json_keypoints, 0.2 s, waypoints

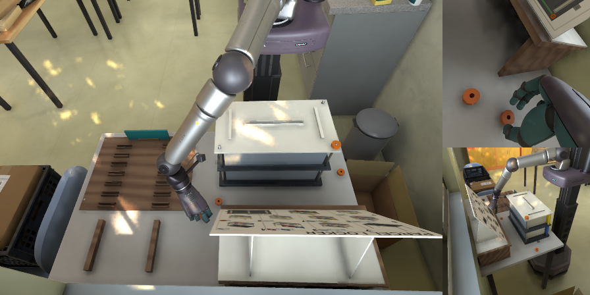R 551 -247 33, 0 0 -100, 77 64 0, 32, tips 15 23 124, 24 70 125, 6 70 125, -10 40 66, -21 39 59. Base. Camera 890 -114 917, -57 -7 -82, -3 100 -6
{"arm": {"points": [551.3, -246.6, 153.3, 531.3, -263.4, 33.3, 571.5, -229.7, 33.4], "thumb": [15.4, 22.7, 124.5], "index": [23.7, 70.2, 125.2], "middle": [6.1, 70.1, 125.3], "ring": [-9.8, 40.3, 66.1], "little": [-21.1, 39.0, 59.3]}, "base": [0.0, 0.0, 0.000]}

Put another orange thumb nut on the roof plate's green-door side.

{"arm": {"points": [551.6, -247.0, 143.5, 531.6, -263.8, 23.5, 571.9, -230.0, 23.6], "thumb": [15.6, 22.3, 124.5], "index": [23.7, 70.1, 125.2], "middle": [6.1, 70.0, 125.2], "ring": [-9.8, 40.3, 66.2], "little": [-21.1, 39.6, 58.6]}, "base": [0.0, -0.1, 0.000]}
